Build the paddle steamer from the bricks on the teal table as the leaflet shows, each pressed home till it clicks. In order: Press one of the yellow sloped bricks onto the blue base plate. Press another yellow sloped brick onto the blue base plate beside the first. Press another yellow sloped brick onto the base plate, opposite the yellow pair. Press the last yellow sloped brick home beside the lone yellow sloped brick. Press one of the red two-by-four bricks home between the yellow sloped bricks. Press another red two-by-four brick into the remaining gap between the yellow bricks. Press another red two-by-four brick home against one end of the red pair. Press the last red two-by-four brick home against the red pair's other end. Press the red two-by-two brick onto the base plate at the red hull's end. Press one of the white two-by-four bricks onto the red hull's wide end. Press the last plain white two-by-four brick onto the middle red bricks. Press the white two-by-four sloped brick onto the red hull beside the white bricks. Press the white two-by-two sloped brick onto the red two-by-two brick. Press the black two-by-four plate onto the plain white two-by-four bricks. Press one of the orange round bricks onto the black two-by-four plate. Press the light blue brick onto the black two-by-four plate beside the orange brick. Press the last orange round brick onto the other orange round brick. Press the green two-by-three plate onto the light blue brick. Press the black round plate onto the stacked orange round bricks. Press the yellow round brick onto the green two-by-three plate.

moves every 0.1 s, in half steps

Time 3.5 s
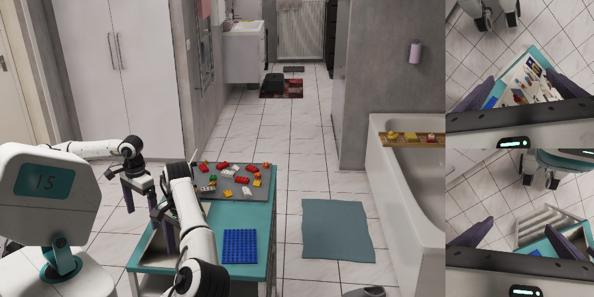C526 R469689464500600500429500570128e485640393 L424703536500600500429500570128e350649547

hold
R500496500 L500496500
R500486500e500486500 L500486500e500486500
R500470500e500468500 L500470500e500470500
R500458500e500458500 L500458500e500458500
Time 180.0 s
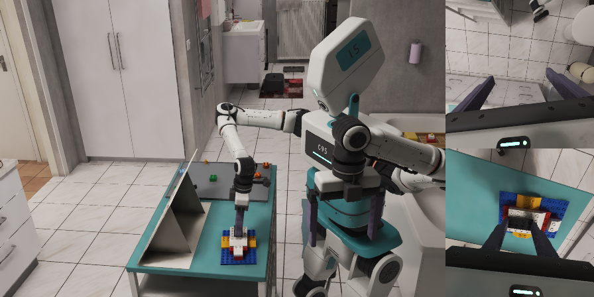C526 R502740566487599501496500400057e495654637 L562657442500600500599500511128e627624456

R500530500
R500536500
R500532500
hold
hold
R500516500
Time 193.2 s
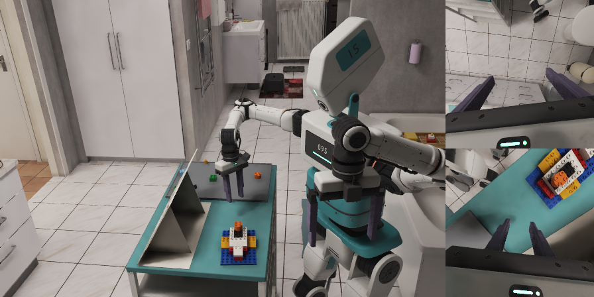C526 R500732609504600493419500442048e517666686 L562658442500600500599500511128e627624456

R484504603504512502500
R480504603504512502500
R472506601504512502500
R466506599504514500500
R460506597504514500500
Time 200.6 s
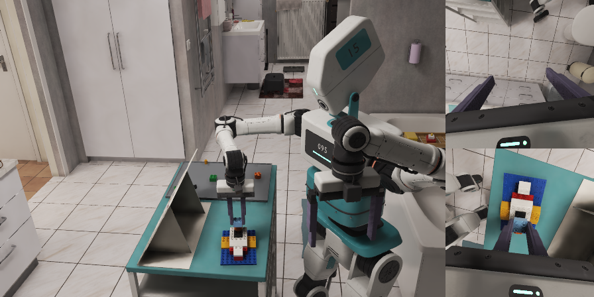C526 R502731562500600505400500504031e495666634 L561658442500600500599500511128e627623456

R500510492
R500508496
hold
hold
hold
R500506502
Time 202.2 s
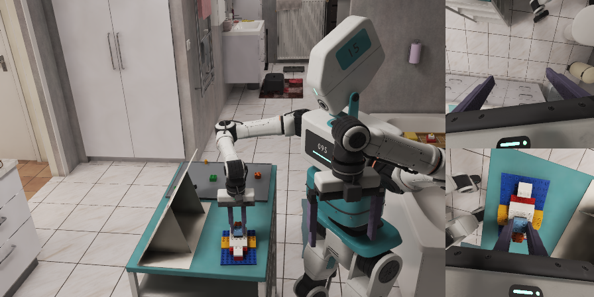C526 R502739562500600505400500504031e495671633 L562658442500600500599500511128e627623456

R500514500
R500518500
R500520500
hold
hold
hold
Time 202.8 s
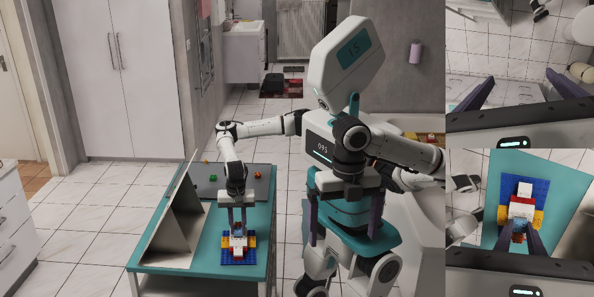C526 R502740562500600505400500504031e495671633 L562657442500600500599500511128e627623456

R500510500
R500502500500500500511
R500500500
hold
hold
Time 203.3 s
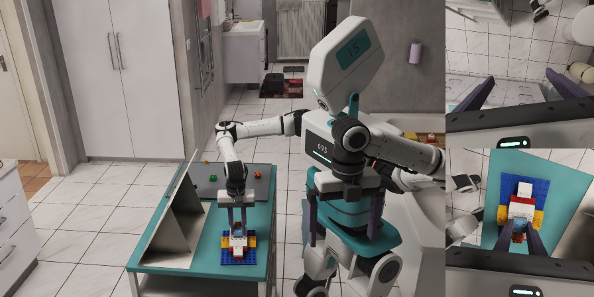C526 R502740562500600505400500504036e495671633 L562658442500600500599500511128e627624456

hold
hold
R500498500
R500490500
R500478502
R502466510
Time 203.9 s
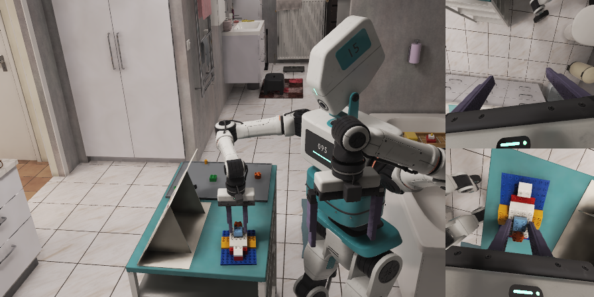C526 R502738562500600505400500504042e495670633 L561658442500600500599500511128e627623456

R503460522500498500506
R504470550
R507488576500498500500
R511500592498496500500
R510504596498494498500
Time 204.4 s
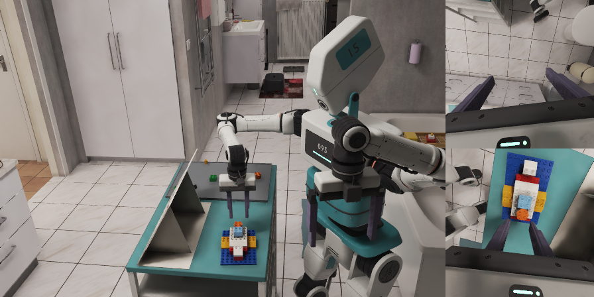C526 R504732577499600504400499501048e497667650 L561658442500600500599500511128e627624456

R510504596500494498500
R512504597500494498500
R512506599500494500500
R514506599502494500500
R516506599502494498500
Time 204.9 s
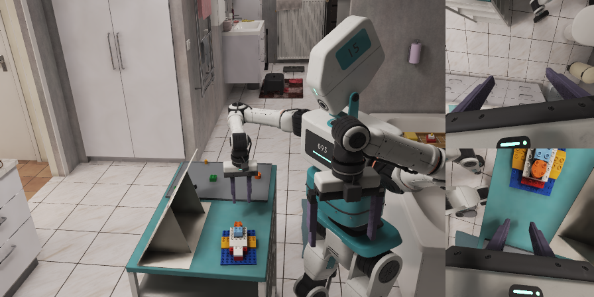C526 R507733604499600502400499496048e510667678 L561658442500600500599500511128e627624456

R516506597500494498500
R518506597500494500500
R518506597500494500500
R521508595500494500500
R523508595500494498500
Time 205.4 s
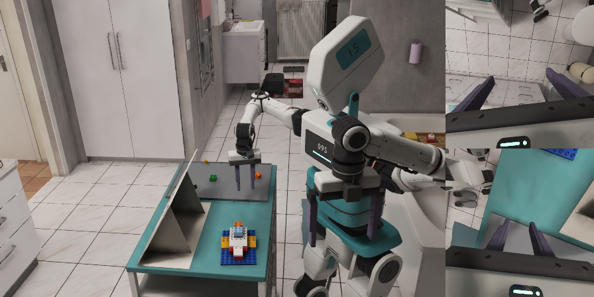C526 R512735631499600501401499490048e538663701 L561658442500600500599500511128e627624456

R524508597500494498500e624486547
R527508595500494500500
R529508593500494500500
R531510595500494498500
R529510595500494500500e616486496
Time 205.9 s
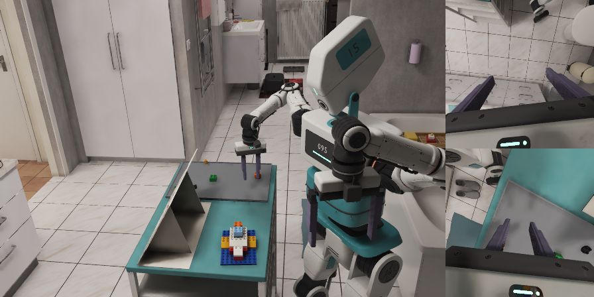C526 R520737657500600500401500484048e573658708 L562658442500600500599500511128e627624456

R529510593500494500500e610490490
R529510589500496500500e593490483
R525510581500496500500
R520514563
R514518545502498498500
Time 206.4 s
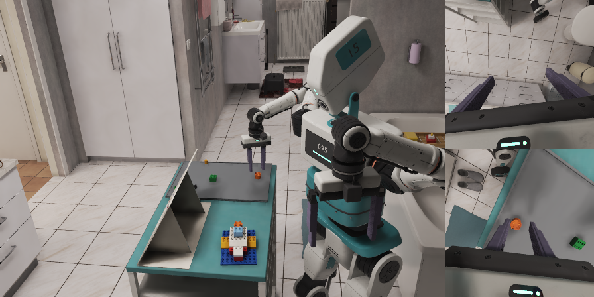C526 R527740679499600499402499480048e597655704 L562658442500600500599500511128e627624456

R507520522
R502516506
R500510500
hold
hold
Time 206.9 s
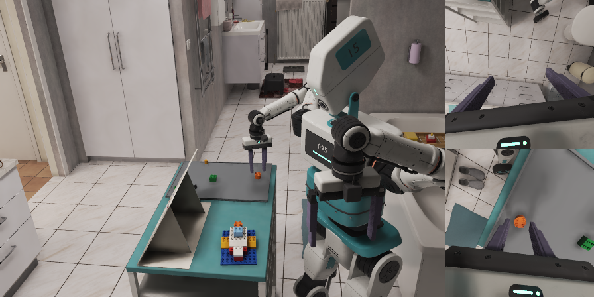C526 R528744682500600500402500479048e597655704 L561658442500600500599500511128e627624456

hold
R498512500
R498524500e494510504
R500530500
R500528500500500502460
